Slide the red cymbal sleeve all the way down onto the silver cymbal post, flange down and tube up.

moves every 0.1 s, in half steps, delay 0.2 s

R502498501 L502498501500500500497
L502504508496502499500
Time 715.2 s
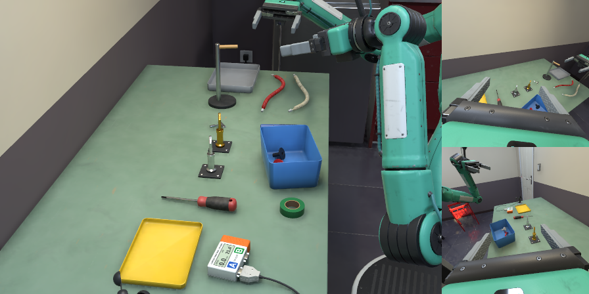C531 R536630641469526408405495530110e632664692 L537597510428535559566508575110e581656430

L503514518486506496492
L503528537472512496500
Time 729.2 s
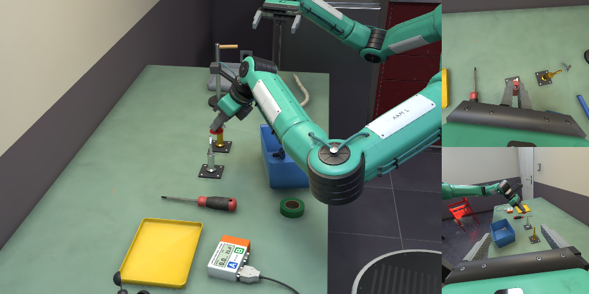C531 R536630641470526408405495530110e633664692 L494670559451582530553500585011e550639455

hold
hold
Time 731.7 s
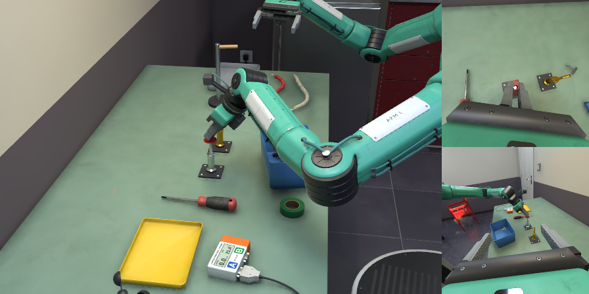C531 R536630641470526408405495530110e633664692 L487680562451582530552500585011e549643460

L501534498
L501526498
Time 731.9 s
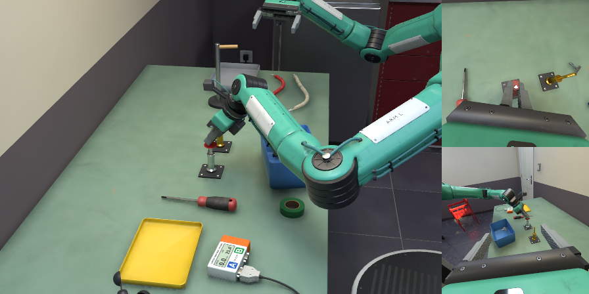C531 R536630641469526408405495530110e633664692 L487685563451582530552500585011e549645460

L501518498
L501512498
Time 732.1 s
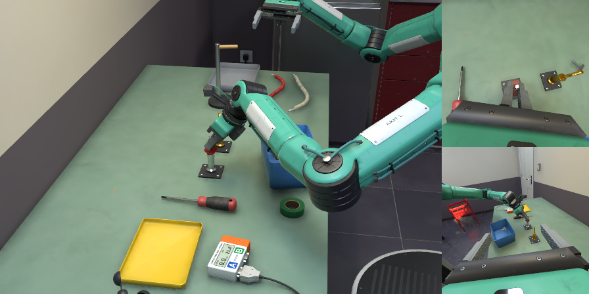C531 R536630641469526408405495530110e633664692 L487687563451582530552500585011e550646460

L501506498
L501504498
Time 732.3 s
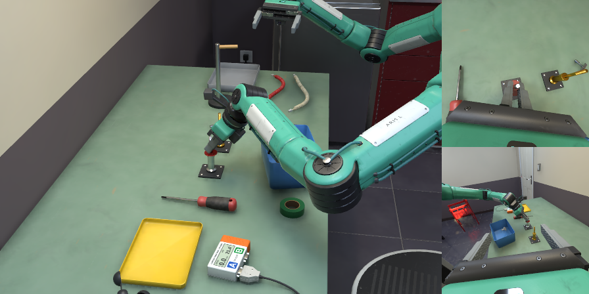C531 R536630641469526408405495530110e633664692 L487688563451582530552500585011e550647460

hold
hold
L502498499500500500500
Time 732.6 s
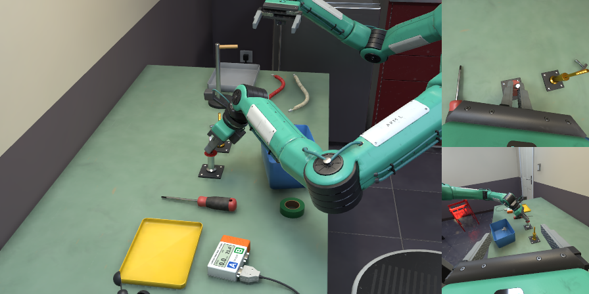C531 R536630641469526408405495530110e633664692 L487688563451582530552500585011e550647460

hold
hold
hold
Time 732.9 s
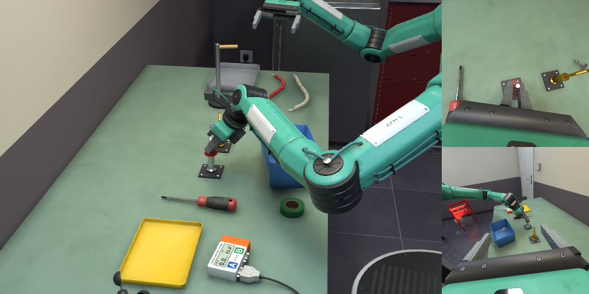C531 R536630641470526408405495530110e633664692 L487688563451582530552500585011e550647460

hold
R502498499
hold
hold
L502498499500500500523
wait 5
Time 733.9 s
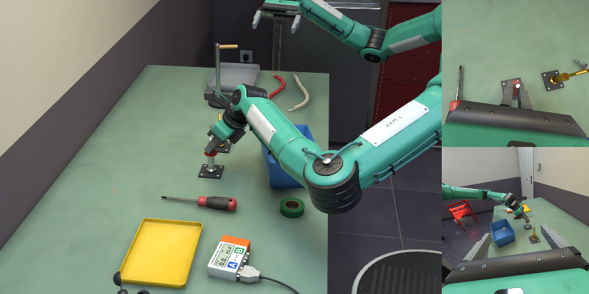C531 R536630641469526408405495530110e633664692 L487688563451582530552500585011e550647460

L504494499
L509486495
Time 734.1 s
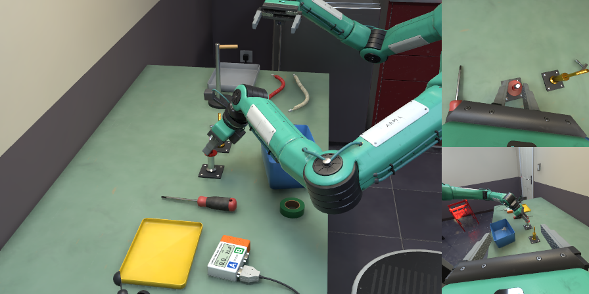C531 R536630641469526408405495530110e633664692 L487688562451582530552500585034e550647460

L516470489
L523444485
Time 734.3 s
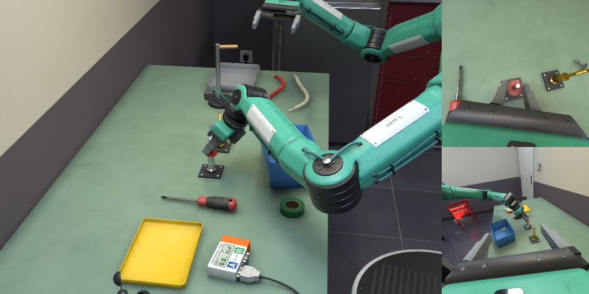C531 R536630641470526408405495530110e633664692 L488688562451582530552500585034e550647459

L526420484
L525410486
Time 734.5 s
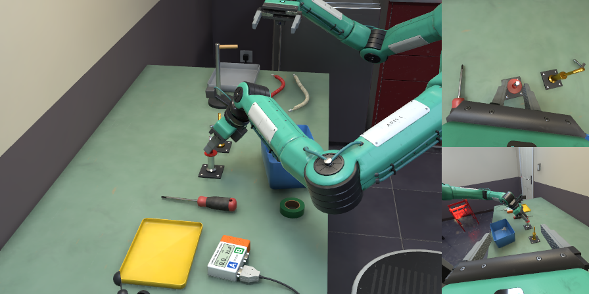C531 R536630641470526408405495530110e633664692 L490684561451582530552500585034e551644457

L520412490
L513432494
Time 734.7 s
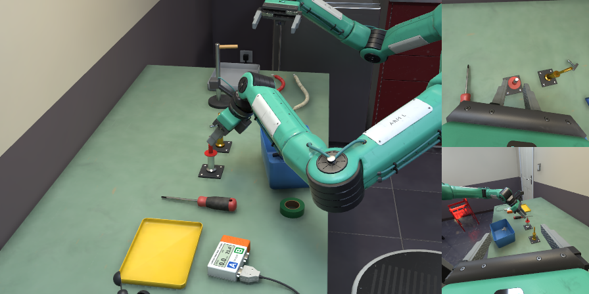C531 R536630641470526408405495530110e633664692 L492674559451582530552500585034e550641455

L507456496
L504478499
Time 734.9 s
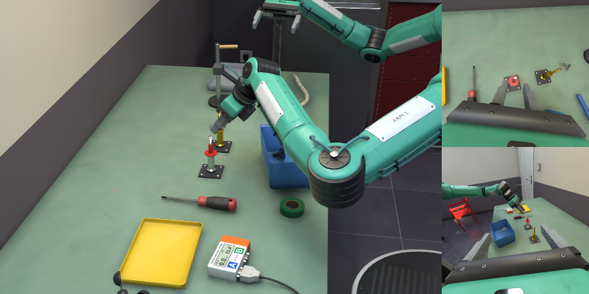C531 R536630641469526408405495530110e633664692 L494665558450581530552500585034e550638455

L504494499
hold
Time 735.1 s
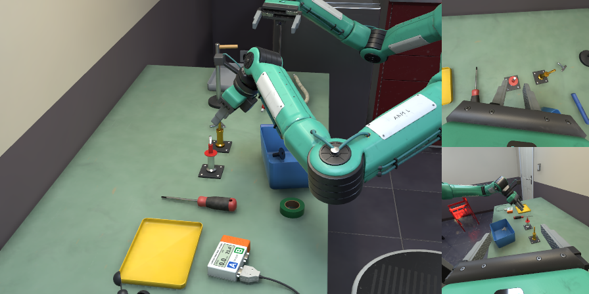C531 R536630641470526408405495530110e632664692 L495662558451582530552500585034e549637455

hold
hold
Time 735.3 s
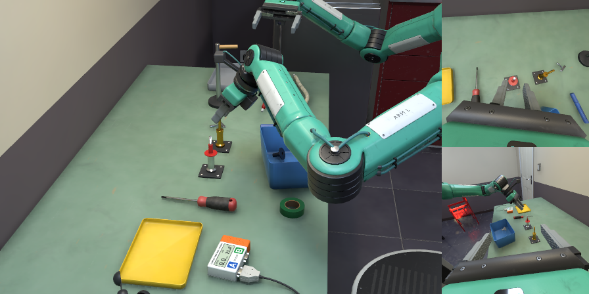C531 R536630641470526408405495530110e632664692 L495662558451582530552500585034e549637455

hold
hold
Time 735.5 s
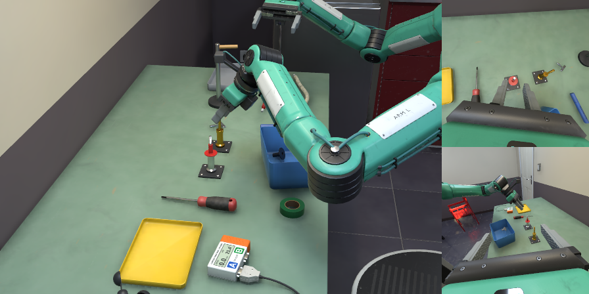C531 R536630641470526408405495530110e632664692 L495662558451582530552500585034e549637455

hold
hold
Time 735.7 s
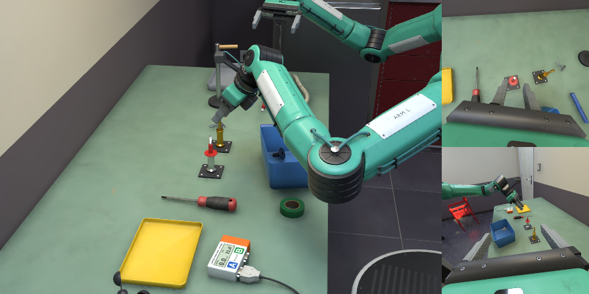C531 R536630641470526408405495530110e632664692 L495662558451582530552500585034e549637455

hold
hold
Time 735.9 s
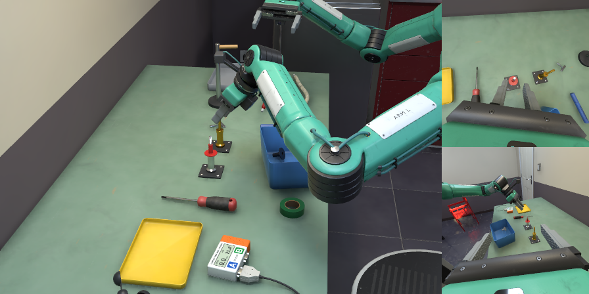C531 R536630641470526408405495530110e632664692 L495662558451582530552500585034e549637455

done
